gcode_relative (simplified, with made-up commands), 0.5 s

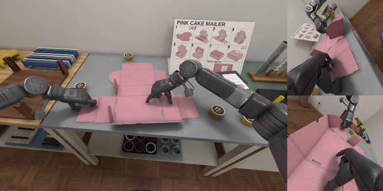R 552 -101 773, 2 1 -100, 10 100 1, 72, tips 15 -13 123, 15 104 124, 7 43 75, -10 40 66, -22 39 60. L 542 249 760, 22 -5 -98, -17 98 -8, 28, tips 16 -16 108, 16 -75 108, 6 -44 74, -9 -40 66, -21 -39 59. Base. Head -3 39. Camera 156 -2 1264, 67 -4 -74, -5 -100 1

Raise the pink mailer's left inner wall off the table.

T1 G91 G1 X0.0 Y0.0 Z0.0 A0.0 B0.0 C0.0 S56.5
T2 G91 G1 X-0.4 Y-2.2 Z14.2 A-0.7 B-0.1 C0.1 S23.9
T2 M100 (thumb) 1.3 -2.1 -1.3
